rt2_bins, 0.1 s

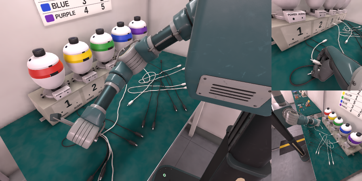R 475 92 4, 46 8 -89, 18 -98 0, 8, tips 18 30 106, 18 64 107, 6 43 74, -10 40 65, -21 39 59. Base. Camera 92 348 538, 34 -70 -62, -91 -41 -3

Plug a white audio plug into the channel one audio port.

0 128 128 128 128 128 128 221 127 127 128 128 128 128 128 128 128 128 128 128 128 128 128 128 128 128
